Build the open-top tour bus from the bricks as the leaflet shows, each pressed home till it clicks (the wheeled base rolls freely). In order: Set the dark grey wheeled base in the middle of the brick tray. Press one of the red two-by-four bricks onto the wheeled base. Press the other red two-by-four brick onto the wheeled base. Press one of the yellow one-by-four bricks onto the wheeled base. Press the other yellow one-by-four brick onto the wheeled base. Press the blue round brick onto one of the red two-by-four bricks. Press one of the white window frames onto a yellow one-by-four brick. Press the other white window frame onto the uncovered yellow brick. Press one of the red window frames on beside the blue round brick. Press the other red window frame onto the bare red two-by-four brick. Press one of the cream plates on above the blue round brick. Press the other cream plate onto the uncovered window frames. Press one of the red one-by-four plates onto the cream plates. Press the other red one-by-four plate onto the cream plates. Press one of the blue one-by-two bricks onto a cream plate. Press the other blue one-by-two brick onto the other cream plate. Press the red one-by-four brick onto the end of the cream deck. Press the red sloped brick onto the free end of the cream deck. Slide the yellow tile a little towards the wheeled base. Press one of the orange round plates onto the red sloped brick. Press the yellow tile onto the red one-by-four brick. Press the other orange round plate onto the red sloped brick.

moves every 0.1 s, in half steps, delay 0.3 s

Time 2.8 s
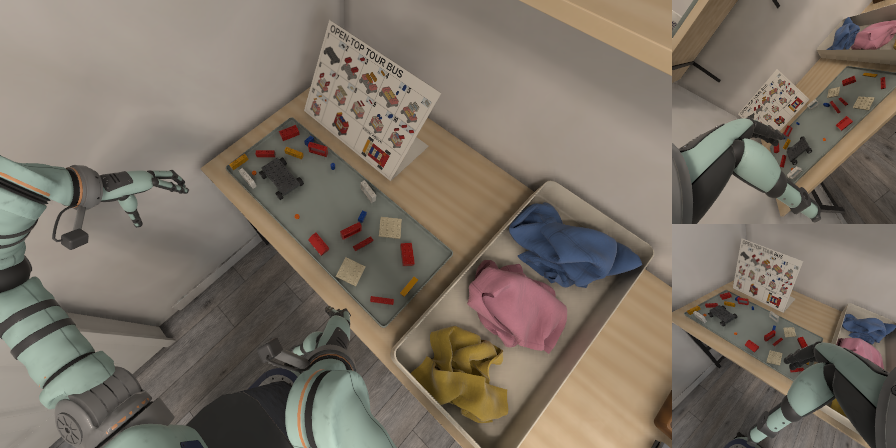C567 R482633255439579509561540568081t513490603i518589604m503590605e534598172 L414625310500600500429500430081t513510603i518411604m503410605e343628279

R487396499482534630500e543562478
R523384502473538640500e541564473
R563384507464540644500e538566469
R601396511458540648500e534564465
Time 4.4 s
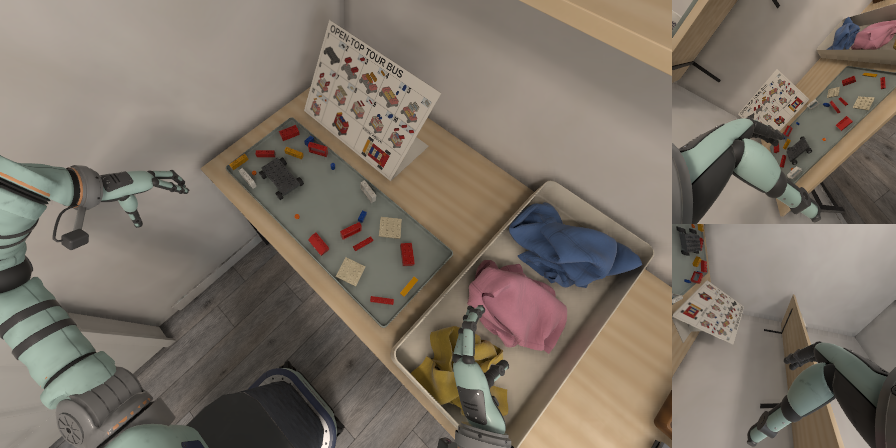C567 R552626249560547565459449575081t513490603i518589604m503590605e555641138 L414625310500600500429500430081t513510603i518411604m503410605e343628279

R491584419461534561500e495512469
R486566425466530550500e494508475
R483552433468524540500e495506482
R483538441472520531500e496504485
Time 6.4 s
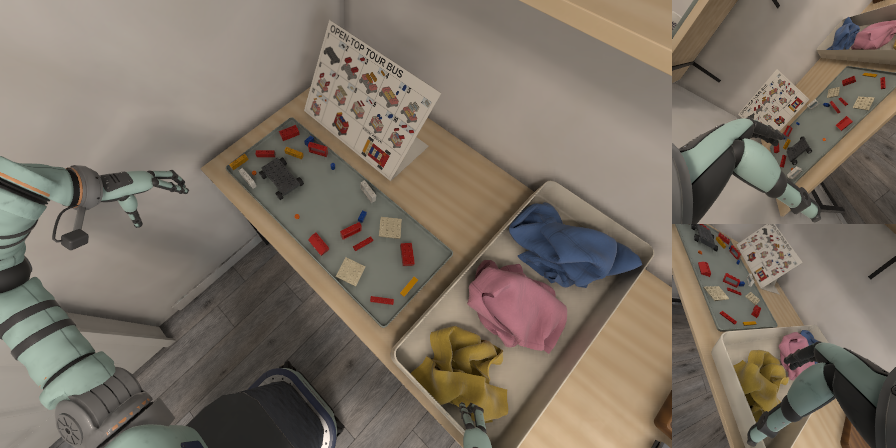C567 R548665212500600500538500593081t513490603i518589604m503590605e552646121 L414625310500600500429500430081t513510603i518411604m503410605e343628279

B530519498
B539525498
B546530498
B550532498
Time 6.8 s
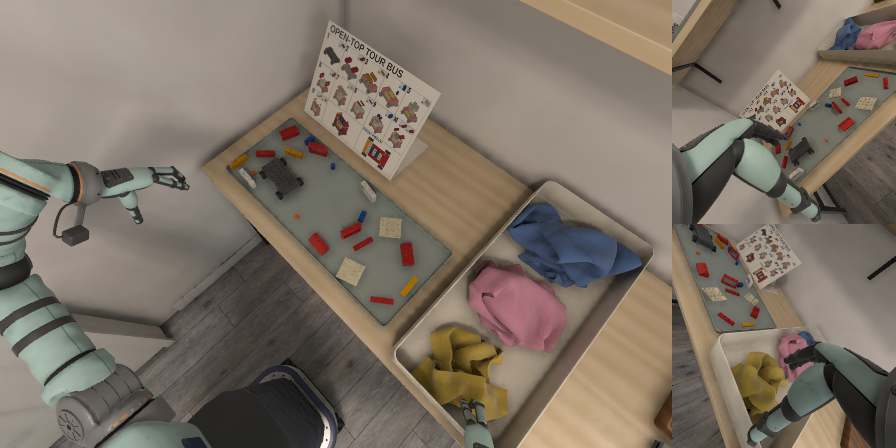C567 R549665214500600501538499593081t513490603i518589604m503590605e553646126 L415624311500600501429501430081t513510603i518411604m503410605e344628284

B552533498
B551533498
B549532498
B544528498
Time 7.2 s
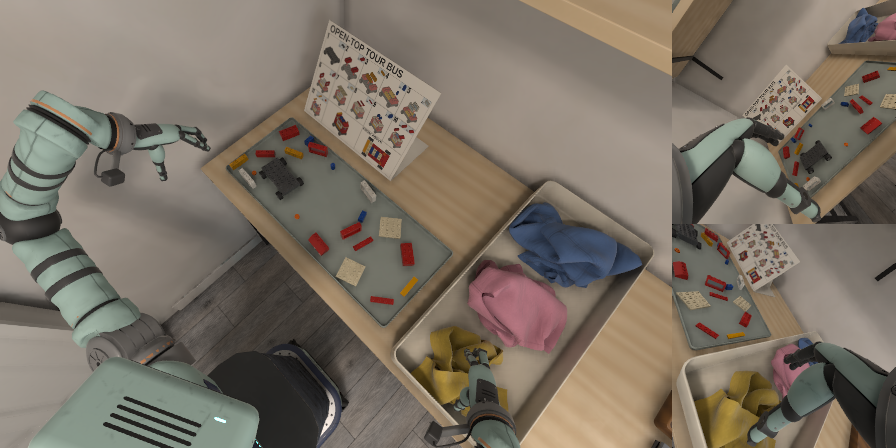C567 R555666239500600500539500592081t513490603i518589604m503590605e558646148 L421625338500600500429500430081t513510603i518411604m503410605e350628307

B537523498
B528518498
B517512499
B507505500
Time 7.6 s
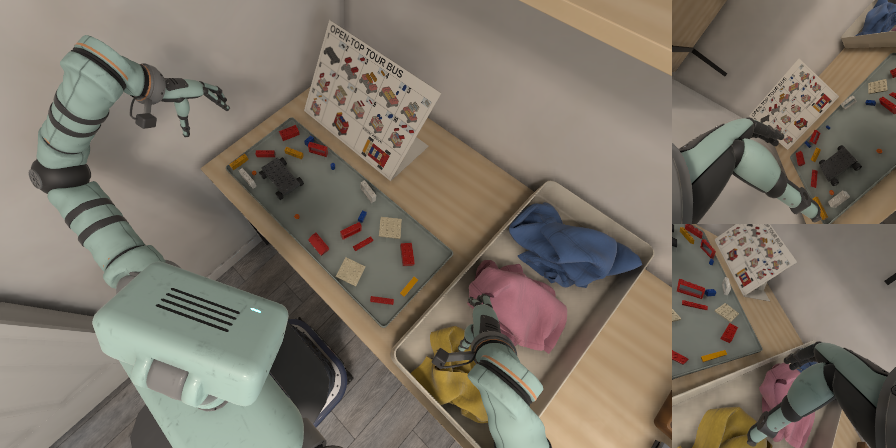C567 R560666263500600500539500592081t513490603i518589604m503590605e563646172 L428625363500600500428500431081t513510603i518411604m503410605e356628332

hold
hold
hold
hold
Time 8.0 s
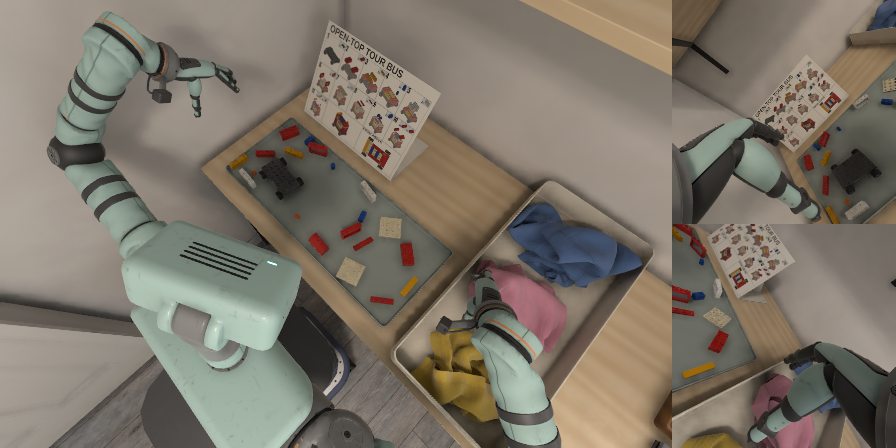C567 R563666273500600500539500592081t513490603i518589604m503590605e565646180 L430625373500600500428500431081t513510603i518411604m503410605e358628342

hold
hold
hold
hold
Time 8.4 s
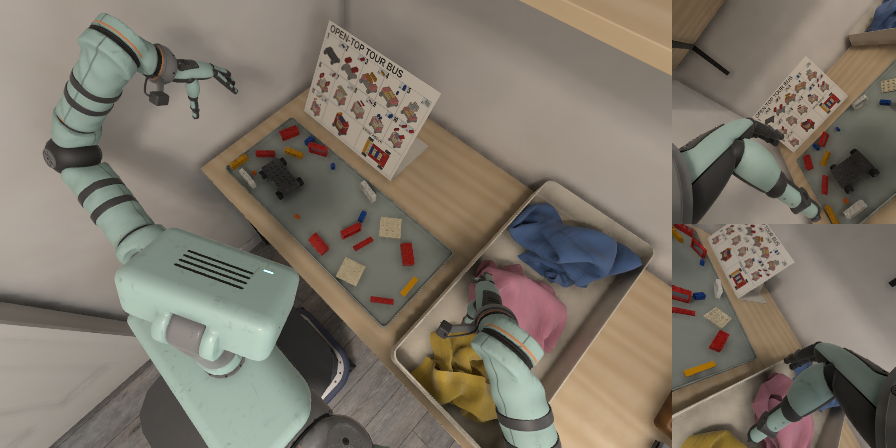C567 R563665272500600500539500592081t513490603i518589604m503590605e565646181 L430625372500600500428500431081t513510603i518411604m503410605e358628342

hold
hold
hold
Li501500500m501500500
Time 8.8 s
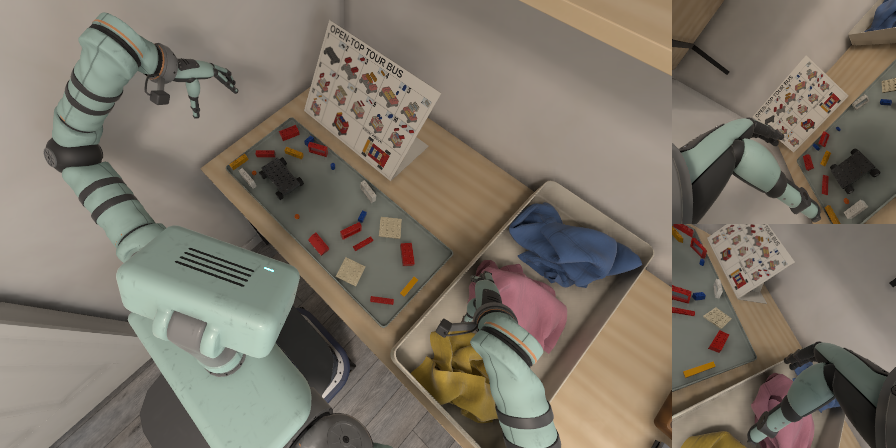C567 R563665272500600500539500592081t513490603i518589604m503590605e565646181 L430625372500600500428500431081t513510603i518411604m503410605e358628342

Li502500500
Lm502500500
hold
hold
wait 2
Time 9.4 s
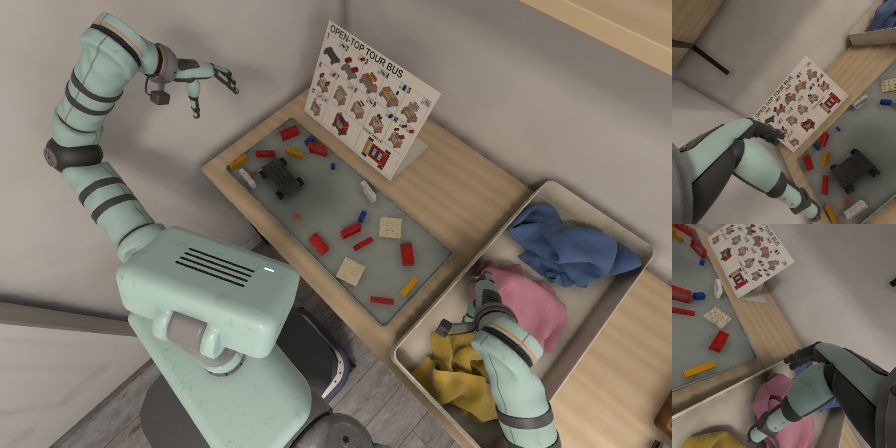C567 R563665272500600500539500592081t513490603i518589604m503590605e565646181 L430625372500600500428500431081t513510603i519411604m505410605e358628342

hold
hold
Ri501500500m501500500
Ri502500500
Rm502500500
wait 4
R491494514500490500500t500502501i500495501m500497500 L510512502t500498501i500505501m500503500
R482490529500478500500t500508501i500489501m500492500 L523532508500502500500t500496501m500505500
R481492537500470500500t500512501i500486501m500488500 L530558512500504500500t500495501m500505500
R480498539500464500500t500511501i500488500m500488500 L532578512500504500500t500495502i500503501m500502501
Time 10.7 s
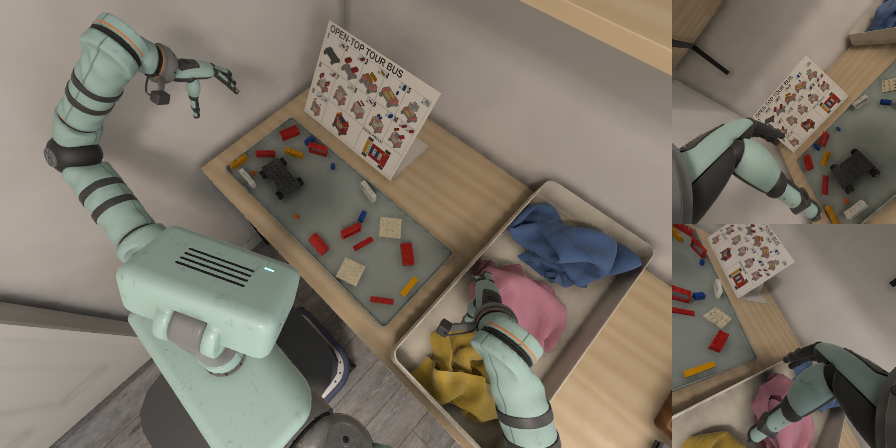C567 R563665272500600500539500592081t513490603i520589604m506590605e565646181 L430625372500600500428500431081t513510603i520411604m506410605e358628342

R479502536500464500500t500509500i500489500m500488500 L530586512t500485503i500508502m500506501
R480506535502464501500t500505499i500496500m500488500 L526590510501504498500t500499500i501500500m500501500
R482508534503464499500t500503498i500496500m500495500 L521590507501504498500t500493501i500504500m500505499
R480512533501464498500t500507499i500497500m500495500 L519590507500504500500t500506498i500496498m500498499
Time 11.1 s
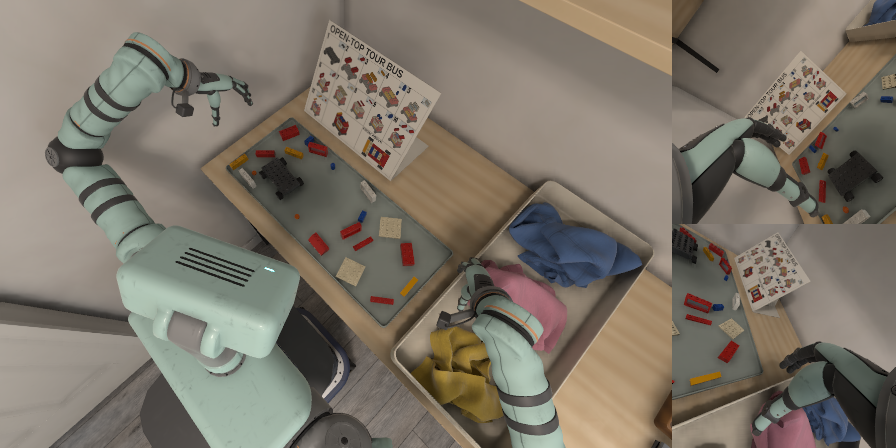C567 R559665280500600500519500598064t513500606i520575606m505578605e568650191 L437637375499600500427499432078t513506604i520416605m505415605e358630342

R480514533500464500500t500504500 L519592507500504500500i500497499
R483516532500464500500t501516499i500490499m500490498e498536552 L517594506t500506498
R484518530500464500500t500503500i500499500m500499500 L514594504501504498500
R482520529502464501500t500511499i500496499m500496499 L510592502
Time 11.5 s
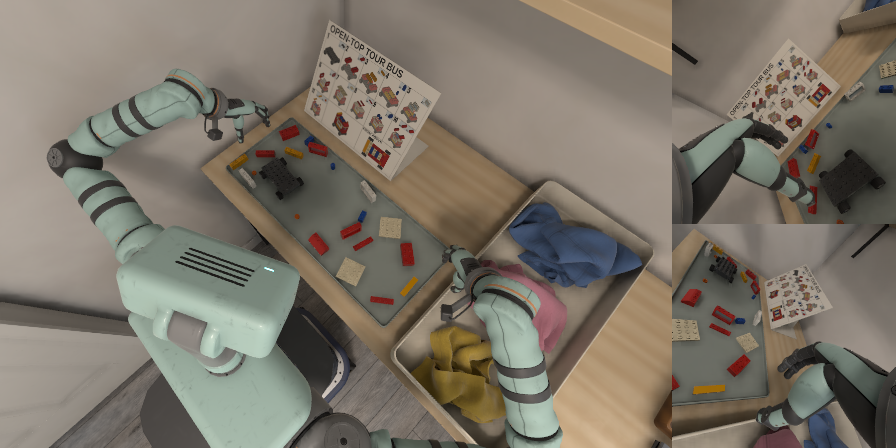C567 R555667287500600500495500600051t513506605i520569606m505569605e569656201 L441655377500600500425500434066t513499606i520420606m505419605e356633341

R482522529502464501500t499496500i500504500m500504501 L508592502500504500500
R485524528500464500500 L507592499500504500500
R486526526500464500500 L504588500
R486526525500464500500 L503580499501504498500
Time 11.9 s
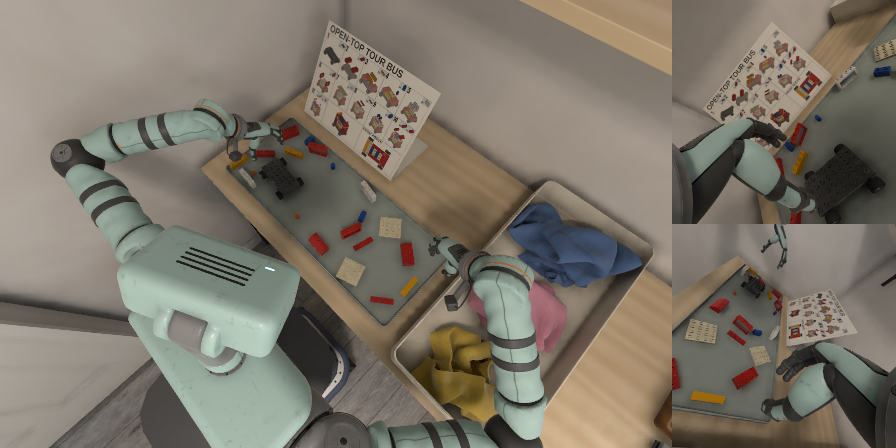C567 R551672295500600500464500593035t513516604i520563605m505563605e569663211 L445680379500600500423500436076t513505604i520416605m505416605e356634342

R487528523500464500500 L501564498
R487530523501464498500 L501544498500502500500
R488530521503464499500 L499520497
R487532518500464500500 L499504497
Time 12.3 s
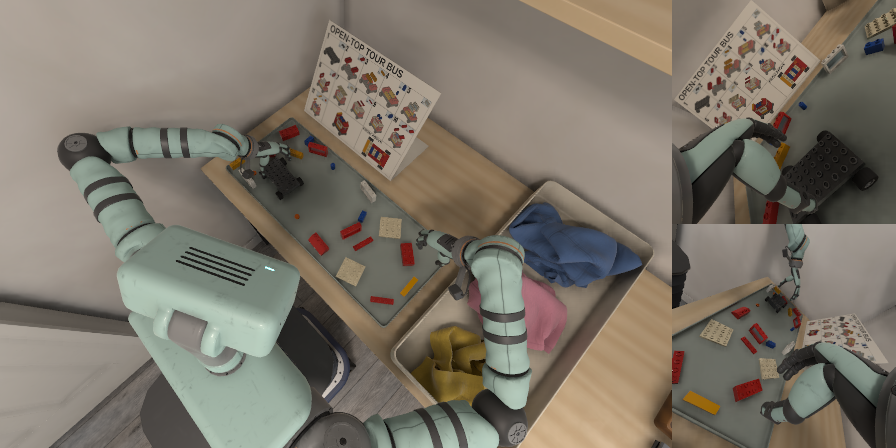C567 R548678302500600500439500580041t512513604i520566605m505566605e567667221 L447700379500600500421500438076t513505604i520416605m505416605e360632345

R488534516500464500500
R491534516500464500500
R491536514500464500500
R492534512501464498500
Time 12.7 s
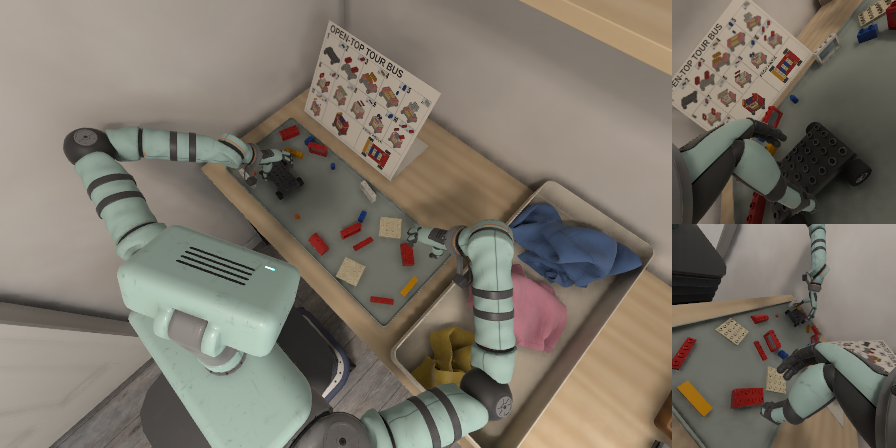C567 R545686307500600500420500559041t512512604i520566605m505566605e564671229 L447707379500600500421500439076t513505604i520416605m505416605e363631347

R494536508501464498500
R495538506500464500500
R496538505500464500500e474514537
R496538505503466499500e475514535
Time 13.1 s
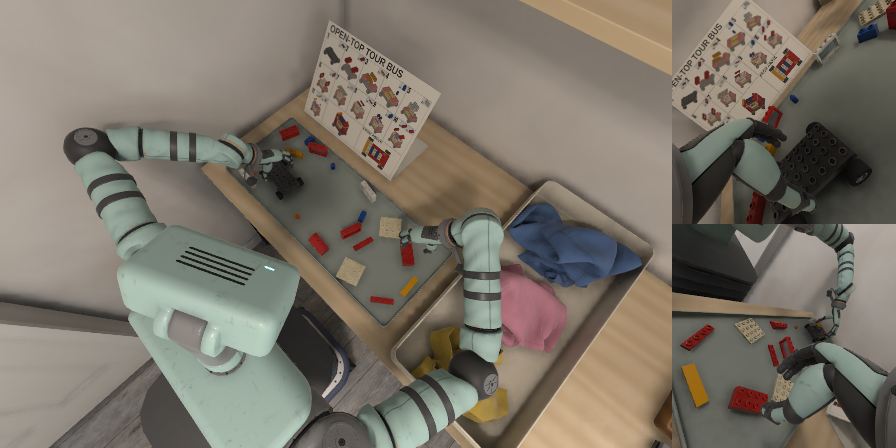C567 R544694311500600499406500535041t512512604i520566605m505566605e560673237 L447707379500600500421500439076t513505604i520416605m505416605e363631347

R497540503503470499500
R498536499500474500500
R499520497
R499504497501496498500
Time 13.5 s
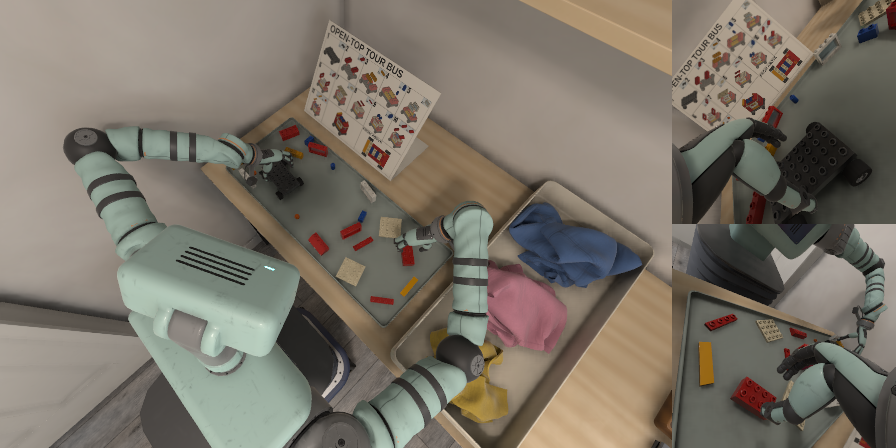C567 R543702313500600500401500511041t512512604i520566605m505566605e555675244 L447707379500600500421500439076t513505604i520416605m505416605e363631347

hold
hold
hold
hold
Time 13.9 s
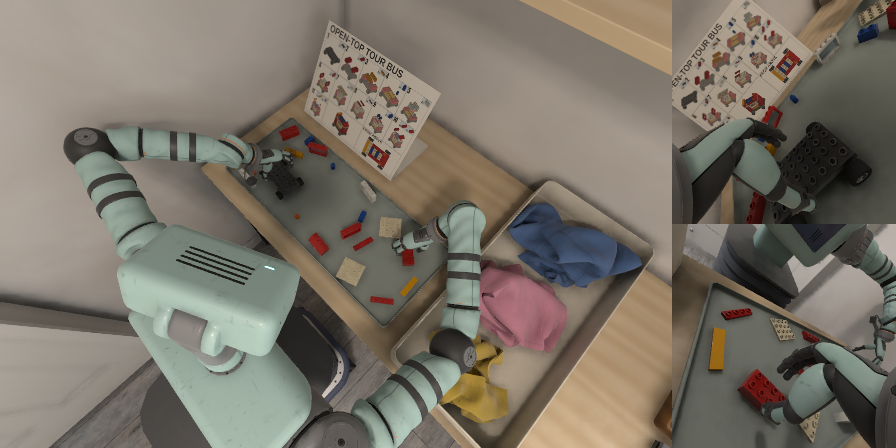C567 R542709313500600500400500496041t512512604i520566605m505566605e553676247 L447707379500600500421500439076t513505604i520416605m505416605e363631347

L500492496
hold
hold
L501496498
hold
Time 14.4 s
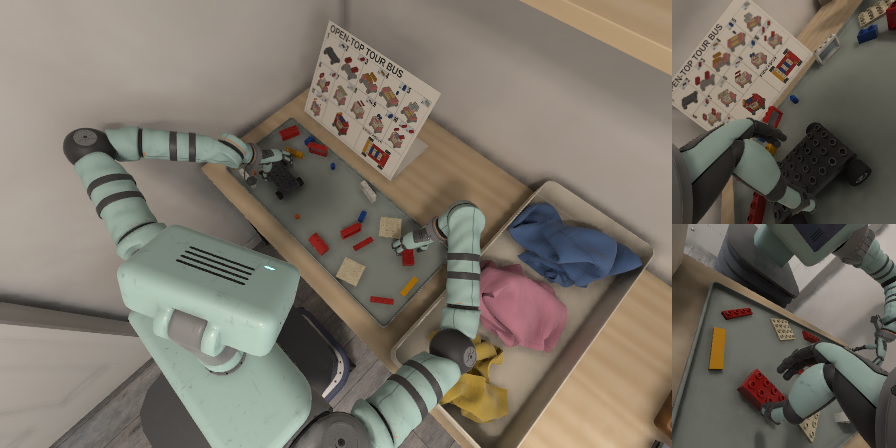C567 R542709313500600500400500496041t512512604i520566605m505566605e553677247 L447706379500600500421500439076t513505604i520416605m505416605e363631346

L501498498
L501512498
L502528501
L500528500
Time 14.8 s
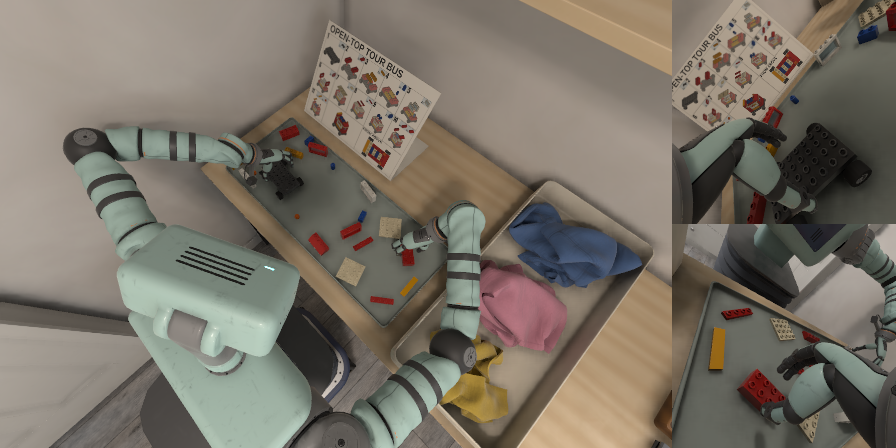C567 R542709313500600500400500496041t512512604i520566605m505566605e553676247 L447706379500600500421500439076t513505604i520416605m505416605e363631346

L499520497
L499508497
hold
hold
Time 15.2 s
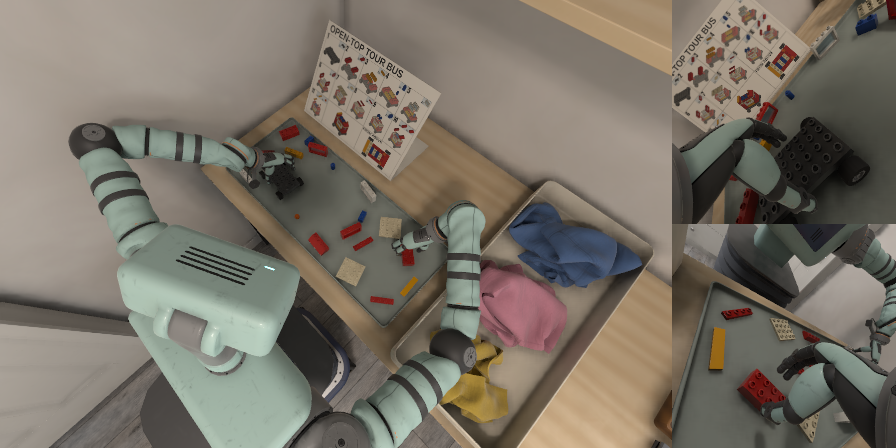C567 R542709313500600500400500496041t512512604i520566605m505566605e553676247 L447711379500600500421500439076t513505604i520416605m505416605e366630348

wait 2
Lt500494500i500506500m500506500
hold
Lt500494500i500505500m500505500
Lt500499500i500505500m500505500
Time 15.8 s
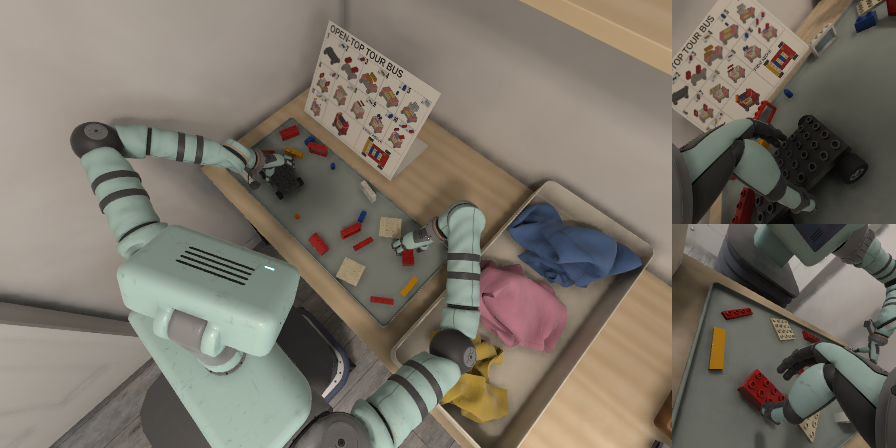C567 R542709313500600500400500496041t512512604i520566605m505566605e553676247 L447713379500600500421500439075t513505604i520417605m505416605e367630349

L501496498i500505500m500505500
Li500505500m500505500
Li500501500m500505500
Lt500495500i500502500m500501500
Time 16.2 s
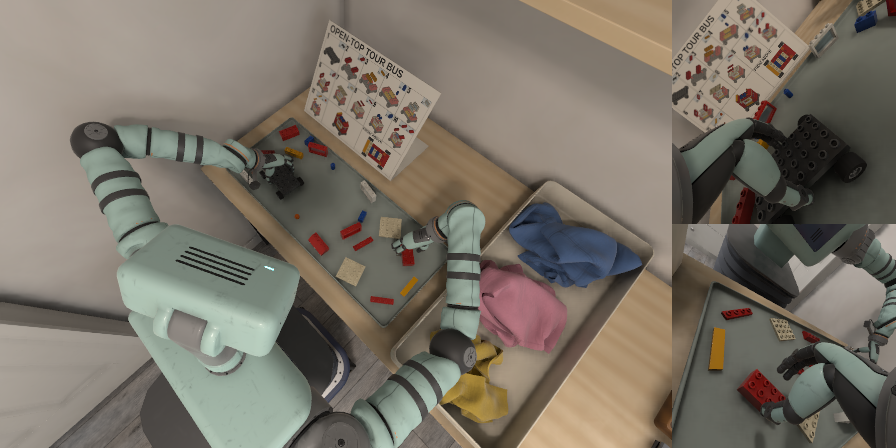C567 R542709313500600500400500496041t512512604i520566605m505566605e553676247 L447713379500600500421500439063t513500604i520424605m505424605e367630349

Lt500488501i500504500m500503500
Lt500482500i499508500m500506499
Lt500481500i499509500m500508499
Li499510500m500509499
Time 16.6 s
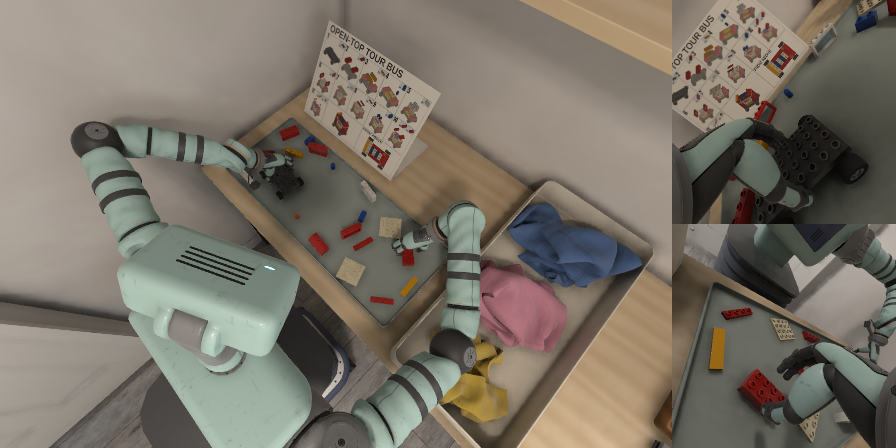C567 R542709313500600500400500496041t512512604i520566605m505566605e553676247 L447713380500600500421500439061t513500604i520426605m505426605e368629349

hold
Lt501482499
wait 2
L500494496
L500488496
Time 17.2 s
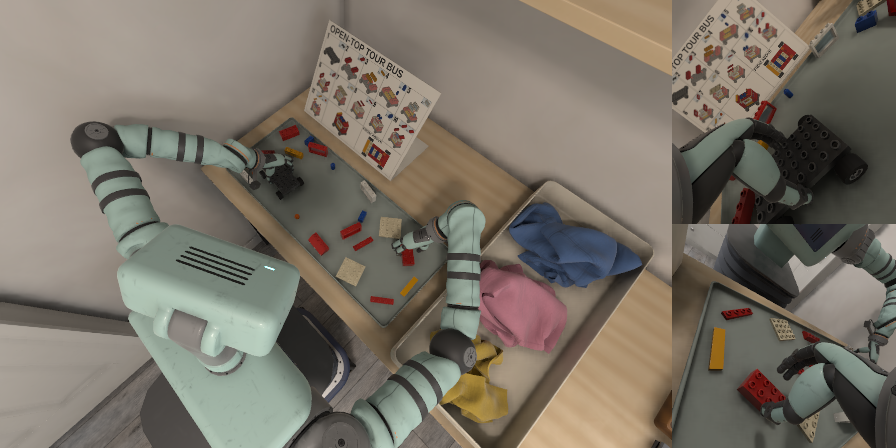C567 R542709313500600500400500496041t512512604i520566605m505566605e553676247 L447713380500600500421500439059t513498604i520427605m506427605e368629349

L505482494
L514478489500498500500
L529480480500496500500
L547482471500496500500
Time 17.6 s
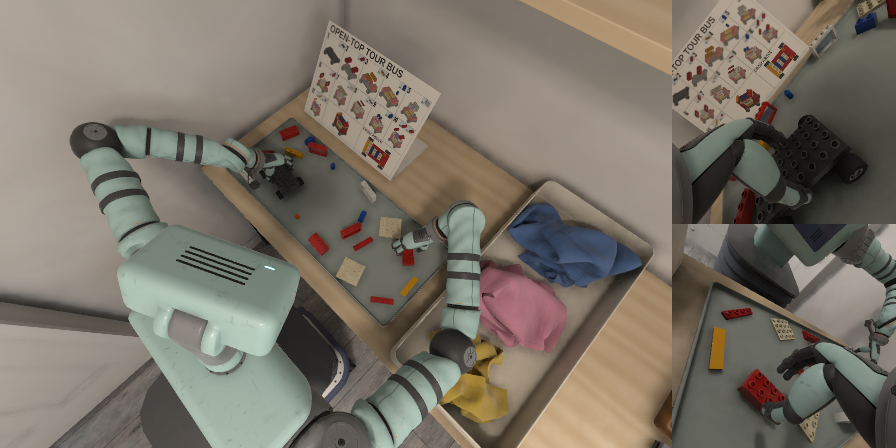C567 R542709313500600500400500496041t512512604i520566605m505566605e553677247 L447712379500600500421500439059t513498604i520427605m506427605e367630349

L560484466500496500500
L564488461500496500500
L566492458500496500500
L566494458501496498500
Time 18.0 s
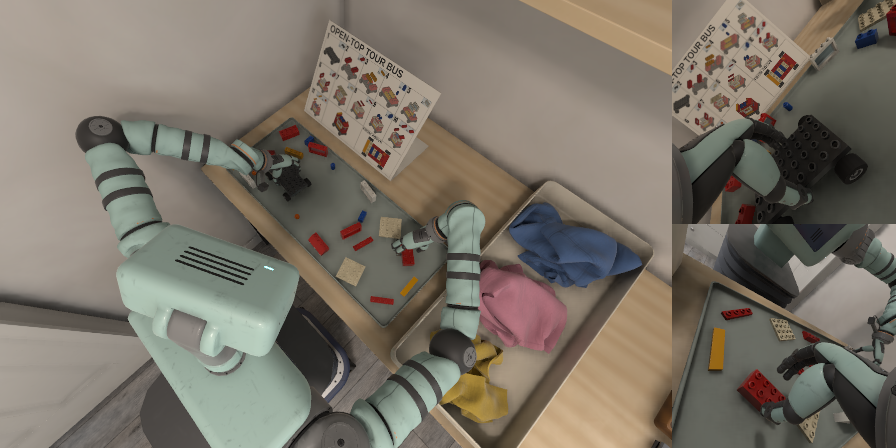C567 R542709313500600500400500496041t512512604i520566605m505566605e553676247 L455708375500600500422500437059t513498604i520427605m506427605e372627351

L566496458501496498500
L565500460500496500500
L563502463500496500500
L555504466500496500500
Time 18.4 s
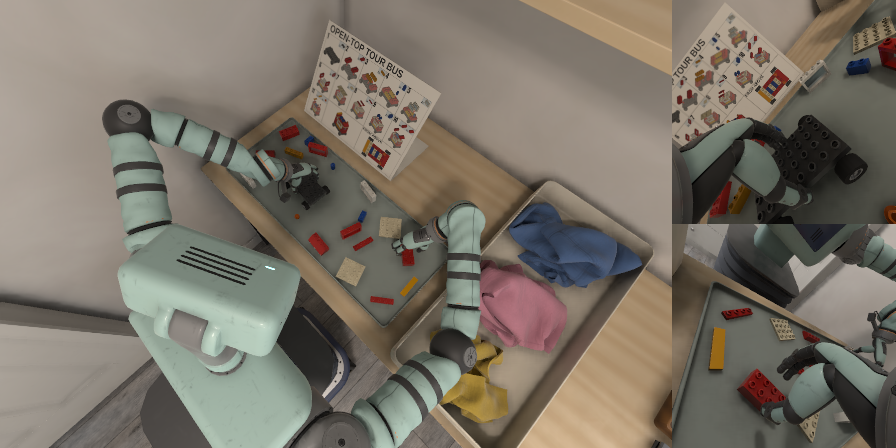C567 R542709313500600500400500496041t512512604i520566605m505566605e553676247 L470708366500600500425500434059t513498604i520427605m506427605e388621355

L545508470500496500500
L532512479501496498500
L517512488e526518505
L505510494e510520507
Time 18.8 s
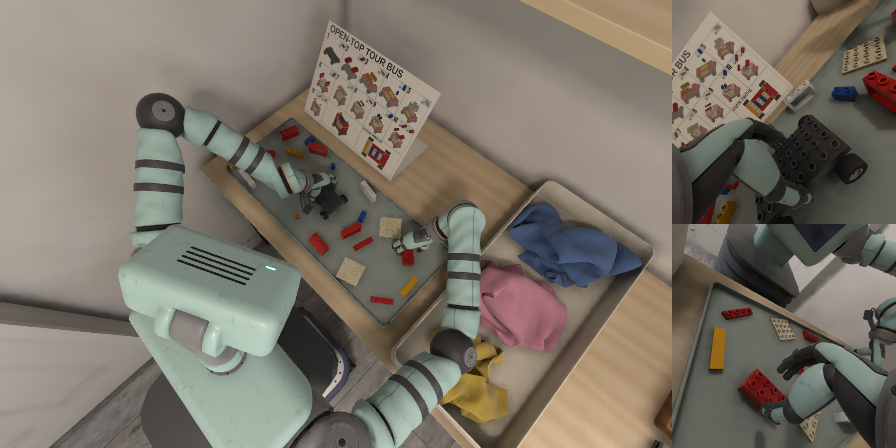C567 R543709313500600500400500496041t512512604i520566605m505566605e553676247 L482709360500600500426500432059t513498604i520427605m506427605e407618356

L498506499e505514504
L498500499
hold
hold
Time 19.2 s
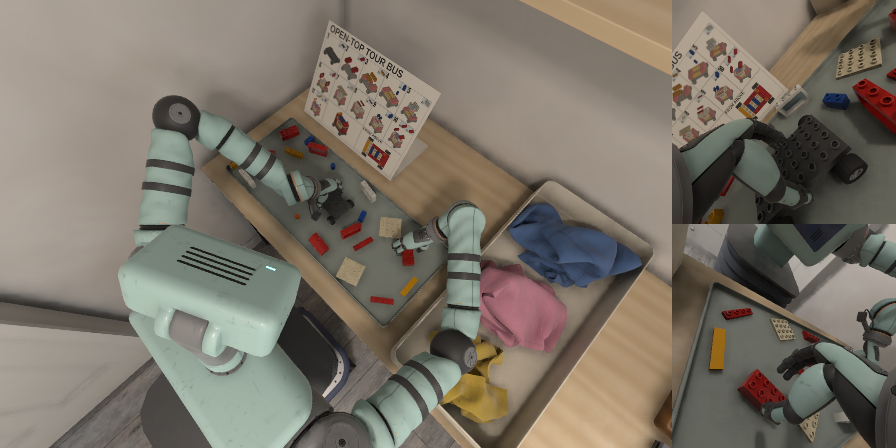C567 R542709313500600500400500496041t512512604i520566605m505566605e553677247 L487713357500600500428500431059t513498604i520427605m506427605e414621356

hold
Re505482503
Re514464498 Lt502482500m499508499
R499496497500500500500e519456498
Re518456499
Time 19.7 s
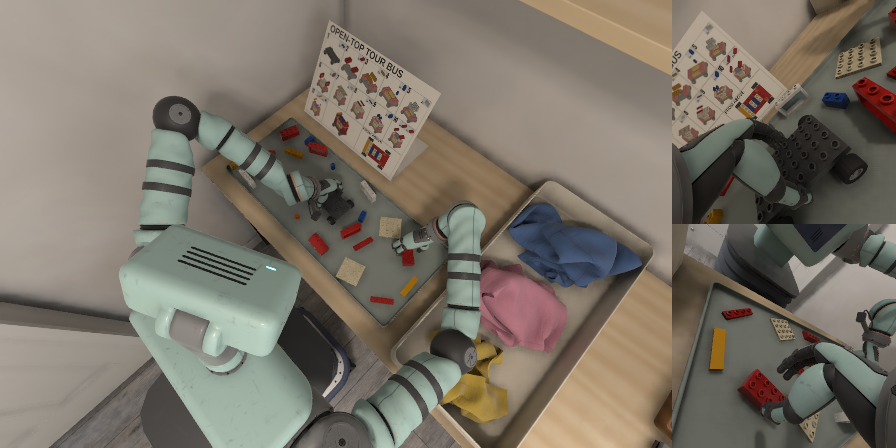C567 R543709313500600500400500496041t512512604i520566605m505566605e553677247 L487713357500600500428500431059t513498604i520427605m506427605e413621356

Re513456500
R501496498
hold
hold
